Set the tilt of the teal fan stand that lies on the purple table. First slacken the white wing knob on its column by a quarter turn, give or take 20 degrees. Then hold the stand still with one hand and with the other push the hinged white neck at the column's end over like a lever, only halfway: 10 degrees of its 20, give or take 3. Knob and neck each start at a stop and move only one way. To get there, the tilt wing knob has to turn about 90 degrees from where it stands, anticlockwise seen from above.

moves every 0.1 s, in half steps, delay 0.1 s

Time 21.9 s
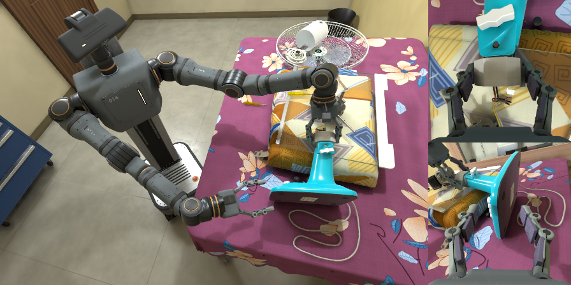C554 R520668315596518523518527406070e400655351 L577672366510591459403518517074e503647424

R495496508 L471496491
L480496496
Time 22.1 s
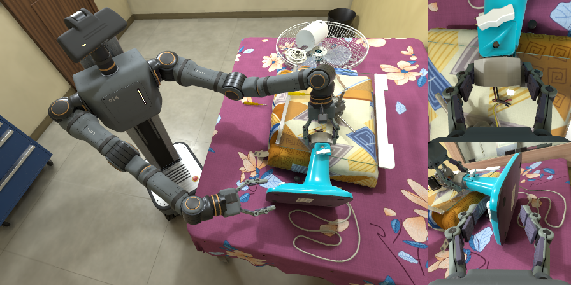C554 R521668315596518523518527405070e401654351 L575672365509591459403518518074e502651424

L488496499
hold
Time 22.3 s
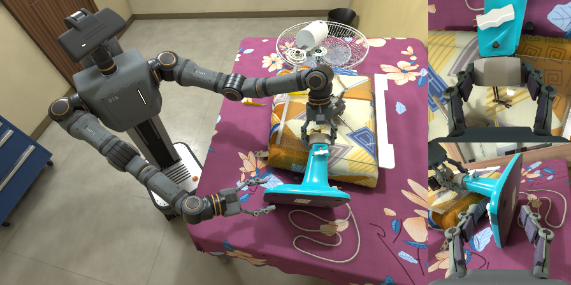C554 R521668315596518523518527405070e401654352 L573672364509591459403518518074e502652425

hold
hold
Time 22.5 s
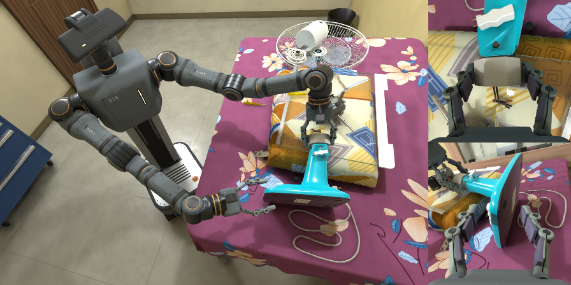C554 R521668315596518523518527405070e401654352 L573672364509591459403518518074e502653425

hold
R492496503500500500460
R492496503500500500460
R492496503500500500460
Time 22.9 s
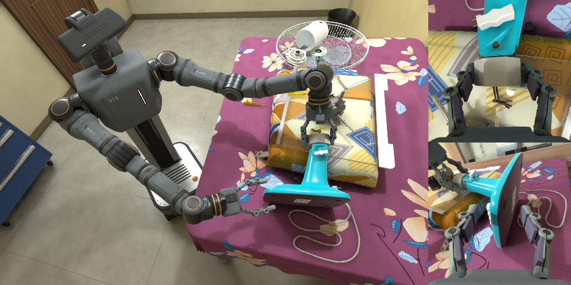C554 R521668315596518523518527405070e401654352 L573672364509591459403518518074e502653425

R492496503500500498460
R492496503500500498460
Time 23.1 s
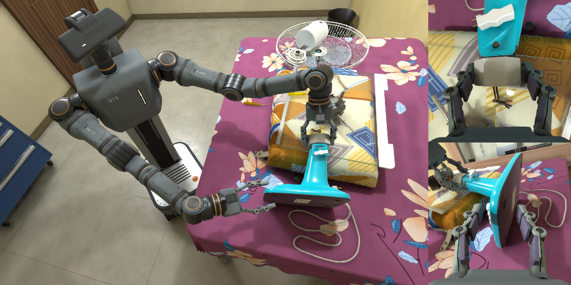C554 R521668315596518523518527405051e401653351 L573672364509591459403518518074e502653425

R492496503500500500460
R492496505500500500469
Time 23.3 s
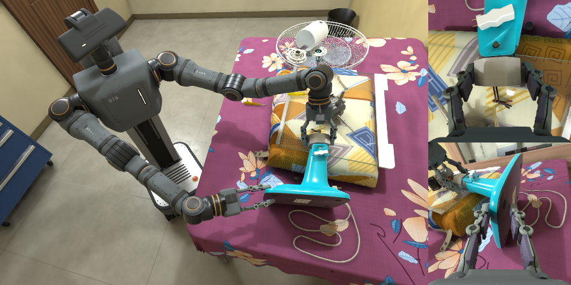C554 R521668315596517523518527405031e401653351 L573672364509591459403518518074e502653425

L494498499500504498490
L498496502500502500490
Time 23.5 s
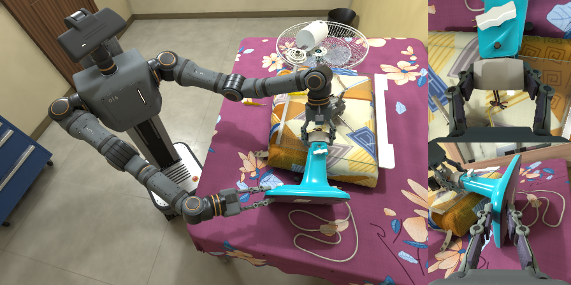C554 R521668315596518523517527405022e401652351 L572672364509591459404518519070e502653425

R491496507498500500500 L498496504500502500490
L498496504500502500490
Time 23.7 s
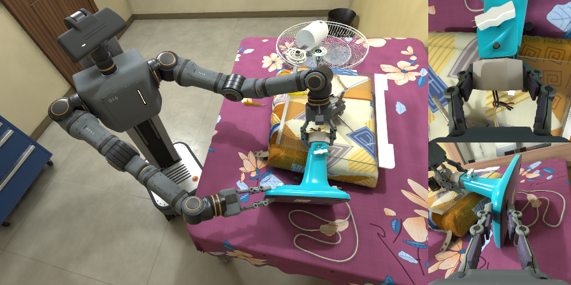C554 R521668315596518523517528406022e401653351 L572672364509591459404518519072e502653425

L496496504500500500490
L496494504500500500500
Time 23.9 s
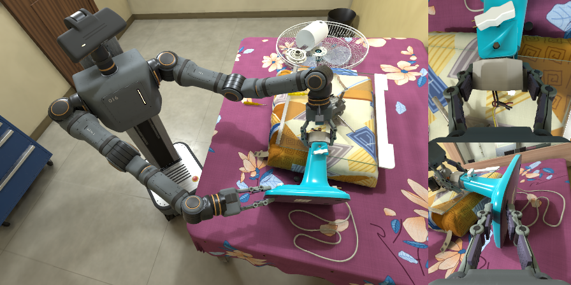C554 R521668315596518522517528405022e401654352 L573672364509591459404519520072e502653425

hold
hold
hold
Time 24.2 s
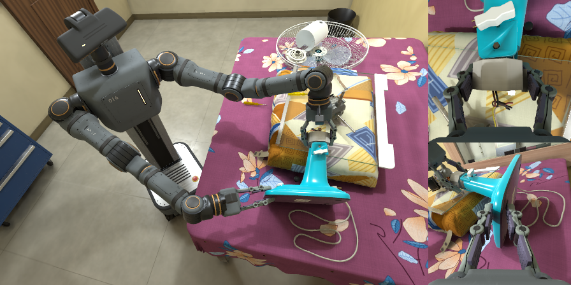C554 R521668315596518522517528405022e401655352 L573672364509591459404519520072e502653425

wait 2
L496494504500498500500
L496494504498494498500
L494494503498488498500
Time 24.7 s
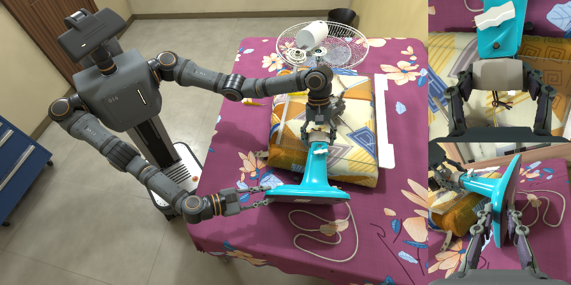C554 R521668315596518522517528405022e401655352 L573672364509591459404519520072e502653425

L492494503498482496500
L492494503499478494500
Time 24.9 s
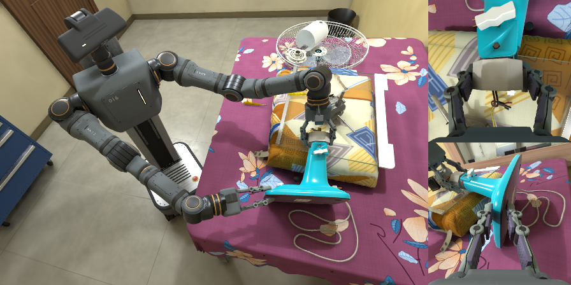C554 R521668315596518522517528405022e401655352 L572672364510590459403519518072e502654425

L490494503499476494500
L490494503499476494500
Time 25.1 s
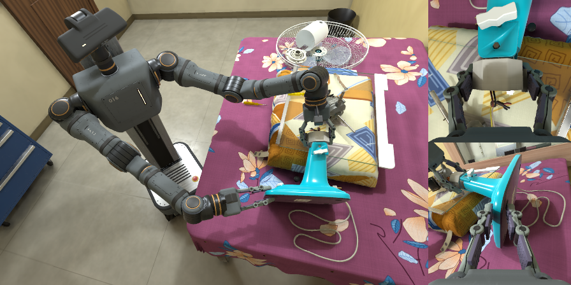C554 R521668315596518522517528405022e401655352 L572672364515590459403521511072e502657426

L490494503499478494500
L488496505498482496500
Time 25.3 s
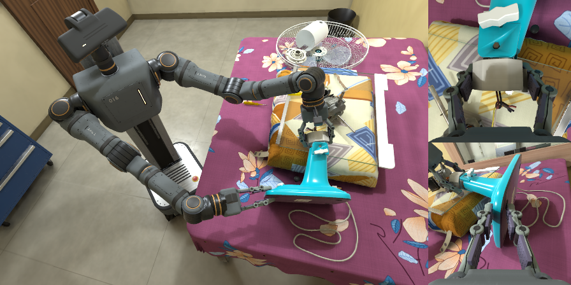C554 R521668315596518521516528405021e401655352 L572672365519590461403522503071e501659427

L488498497498486496490
R492496505 L492498497498492498490
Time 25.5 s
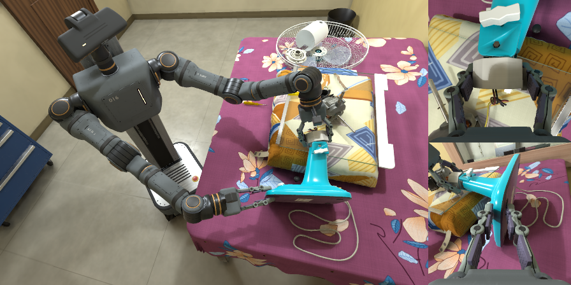C554 R521668315596518522516527405021e401655352 L571672365522590462403523498072e501661428

L494496497498496498490
L496496500
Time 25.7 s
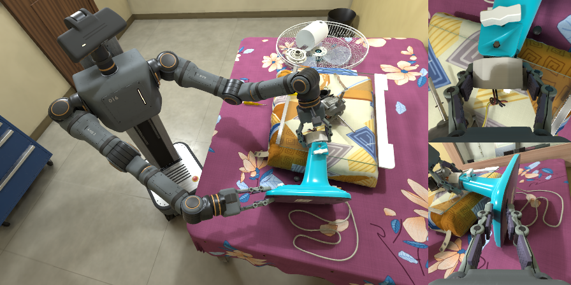C554 R521668315596518522516527405021e401655352 L571672365524590462403524496072e501662428

hold
R491496507
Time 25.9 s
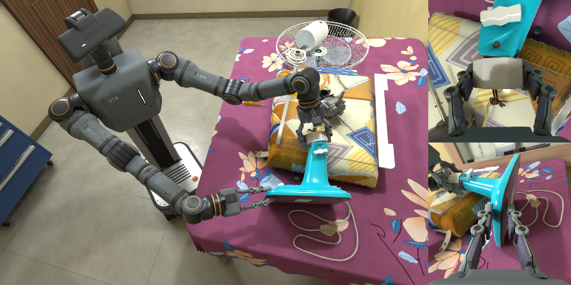C554 R521668315596518522517527405021e401654352 L571672365523590462403523495072e501662428

hold
hold
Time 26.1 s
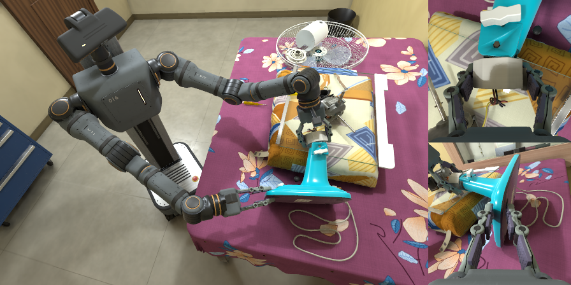C554 R521668315596518522517527405021e401654352 L571672365523590462403523495072e501662428

hold
R491496507500498500539
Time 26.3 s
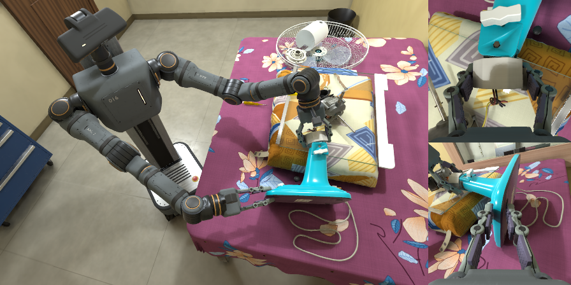C554 R521668315596518522516527405021e401655352 L571672365523590462403524495072e501662429

hold
hold
hold
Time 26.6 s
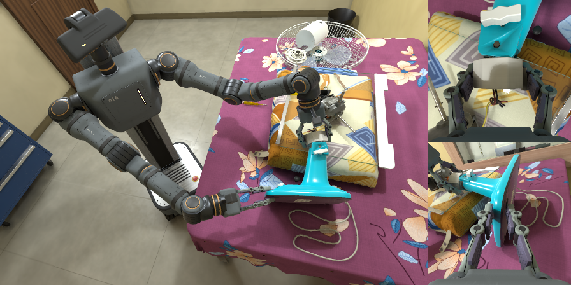C554 R521668315596518522517527405021e401655352 L571672365523590462403523495072e501662428

hold
R492496503
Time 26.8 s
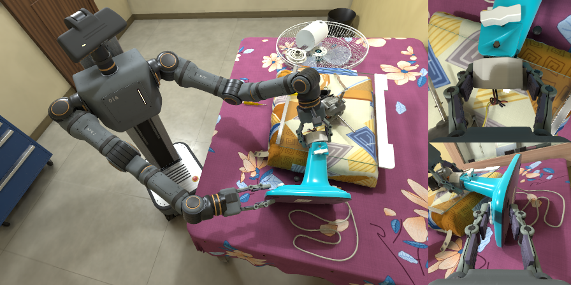C554 R521668315596518523517527405039e401654352 L571672365523590462403523495072e501662428

hold
L496496500
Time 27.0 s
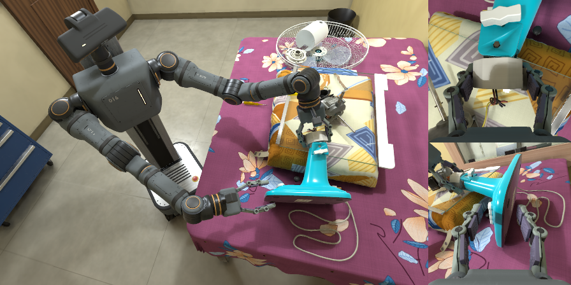C554 R521668315596518523517527405060e401654352 L571672365523590462403523495072e501662428

L496498500
L497504506494500497500
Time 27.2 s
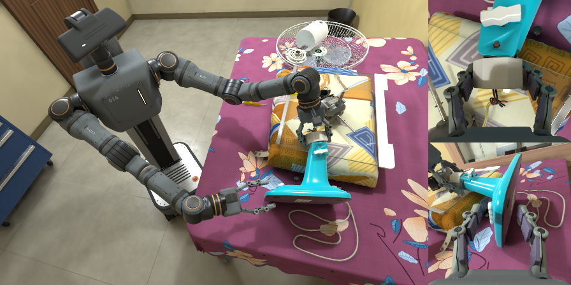C554 R521668315596518523517527405060e401654352 L571672365523590462403523495072e501662428

L497510510490500499517
hold
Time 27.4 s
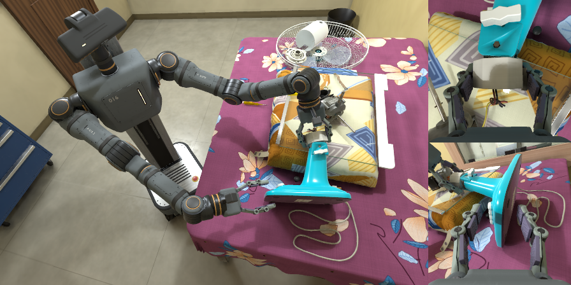C554 R521668315596518523517527405060e401654352 L571672365523589462403523495072e501662429

L497504508494500497500
L498500504
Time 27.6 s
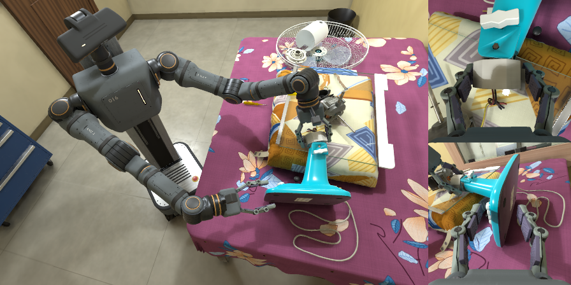C554 R521668315596518523517527405060e401654352 L571673366523588459403523494082e501664432

R492496501500500498530 L496496502498500498504
R482496494 L491480507500500500500
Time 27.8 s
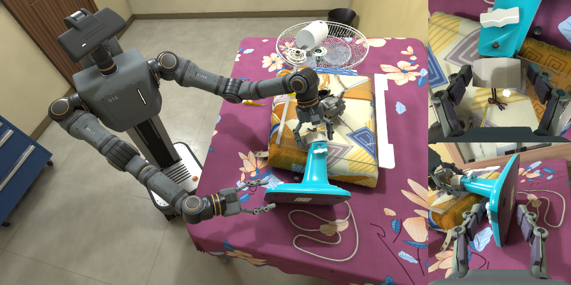C554 R521668315596518523517527405060e401653352 L571673366524588458403524494090e501665433

R469496483 L487464511502504500500
R452496470 L483448511508514495500
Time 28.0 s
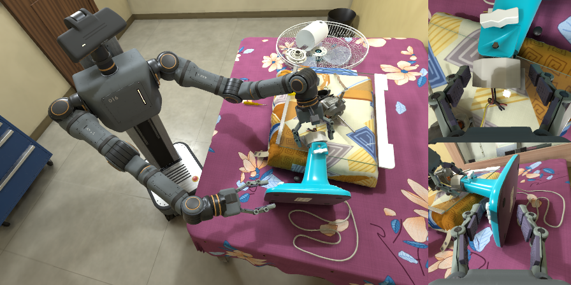C554 R521668315596518523517527405060e400654351 L571673366524587458403524494094e501665433

R441496461 L480440504517530489500
R441498459500500500500 L478444496527544484500
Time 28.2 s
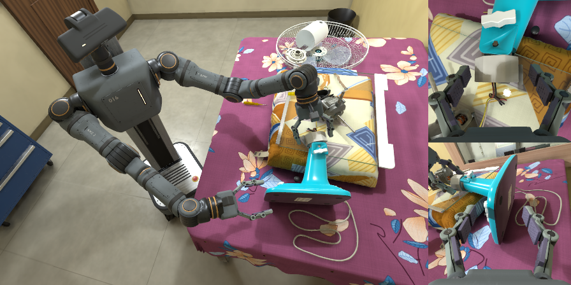C554 R519668313596518523517527405077e399658351 L570670367524588458403524495094e502663433

R449498463 L481452488534554483460
R466498477 L483460482538560481460
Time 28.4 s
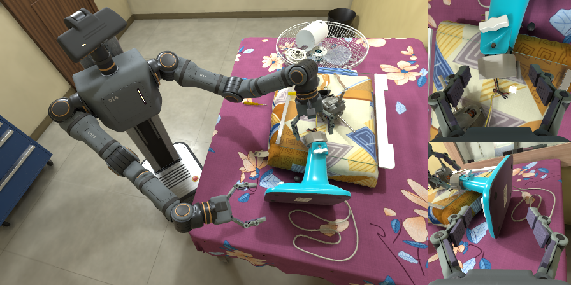C554 R513668309596518523517527405090e397661350 L568664367523589462404528509094e502660429

L484464478538562479460
L484466475538562479460
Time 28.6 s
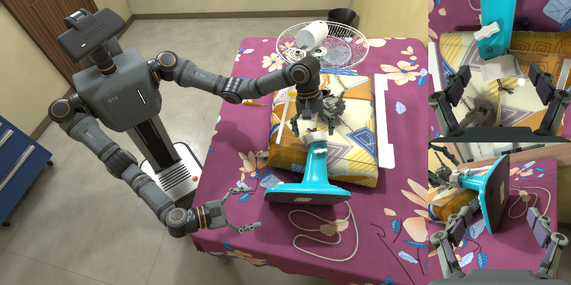C554 R510668306596518522517527405090e395663349 L567662366522591466408530523094e501656423

L484468473538562477460
L487472469538562477462
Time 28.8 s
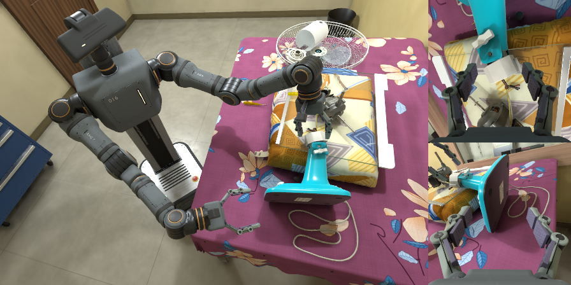C554 R509668305596518523517527405090e395663349 L566659364521594474418532547068e499651418

L487474467538562477500
L489478463538562477500
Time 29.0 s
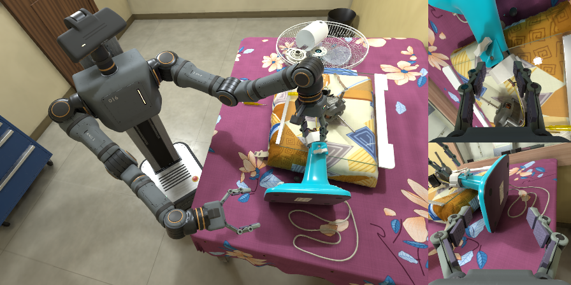C554 R509668305596518523517527405090e395663349 L565656361523595480430530565039e497647413

L489480463538560479500
L491486463536560479500
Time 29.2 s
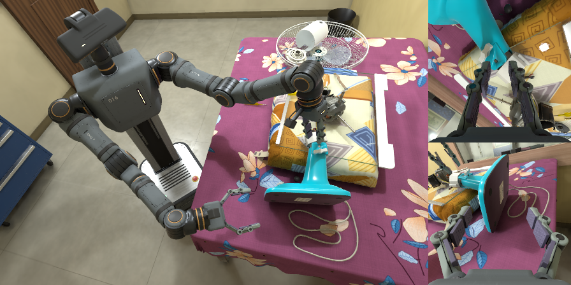C554 R509668305596518523517527405090e395663349 L565655359525596485441528576030e495643408

L493490465534556479500
L497498470530550481500
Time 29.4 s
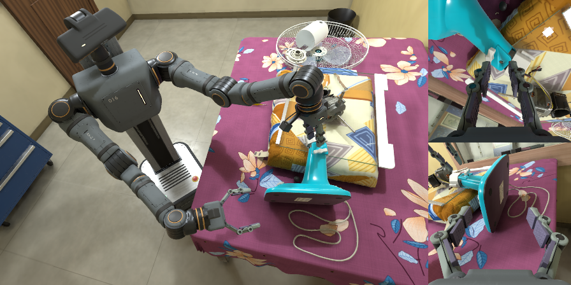C554 R509668305596518523517527405090e395663349 L564653355529595492461520590030e492639405

L500504476525542484500
L499506488515528491500
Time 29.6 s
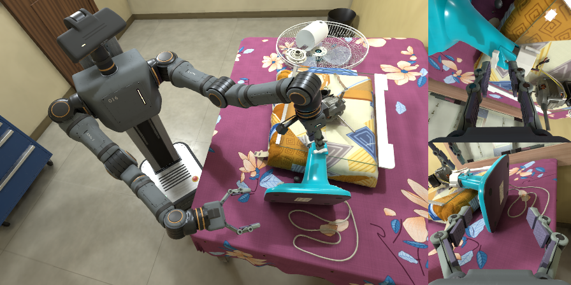C554 R509668305596518523517527405090e395663349 L564653352534594496477513596030e490637402

L498504496508514495500
hold
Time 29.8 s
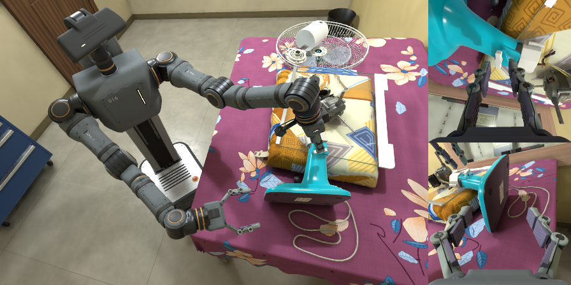C554 R509668305596518523517527405090e395663349 L564654350536593498487507599030e489636401

hold
hold
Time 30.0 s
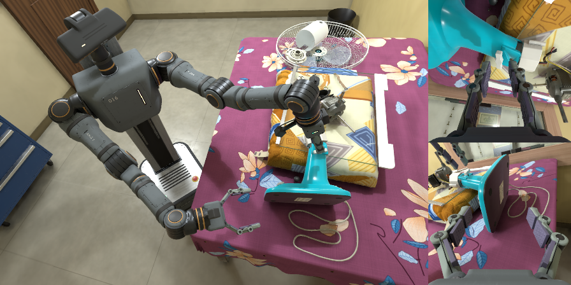C554 R509668305596518523517527405090e395663349 L564654350537593498489506599030e489637401

hold
hold
R494496503
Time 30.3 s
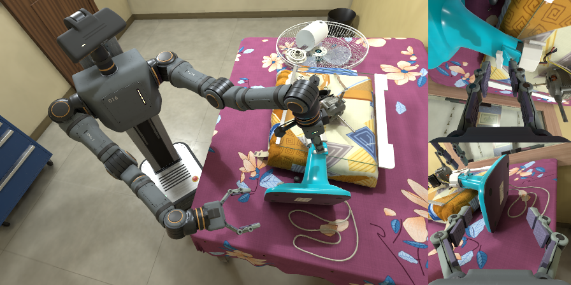C554 R509668305596518523517527405090e395663349 L564654350537593499489506599030e489637401

R492494505 L498498504
hold
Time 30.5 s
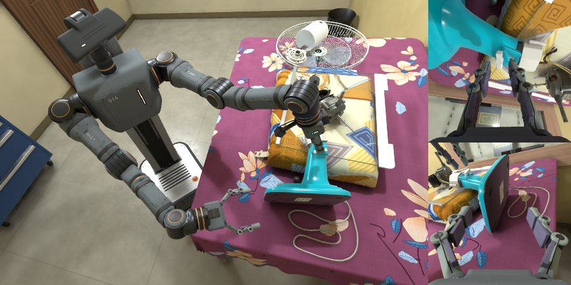C554 R509668305596518523517527405090e395663349 L564654350537593498489506599030e489637401

R492496505
hold
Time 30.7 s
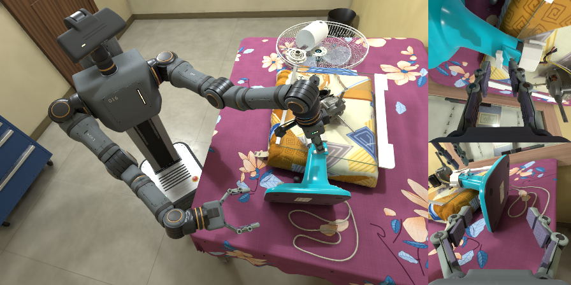C554 R509668306596518523517527405090e395664349 L565654350537593498489506599030e489636401

hold
hold
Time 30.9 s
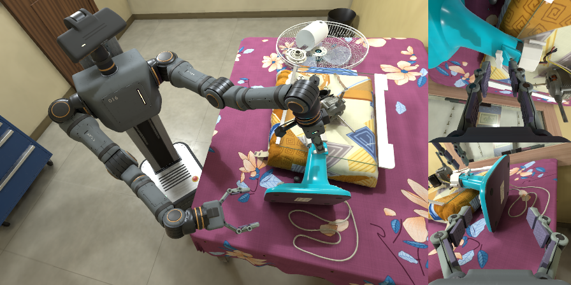C554 R508668306596518523517527405090e395664349 L565654350537593498489506599030e489636401

L502516502498502500500
L510532503
L514544503
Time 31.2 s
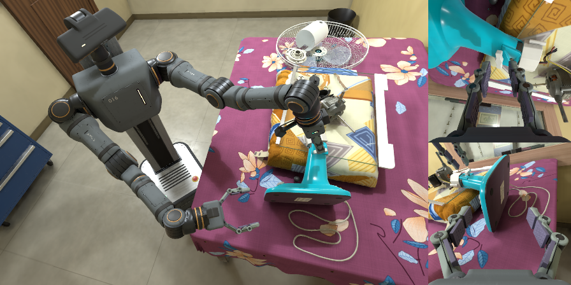C554 R508668306596518523517527405090e395664349 L565654350537593498489506599030e489637401

L512536503
L506522503
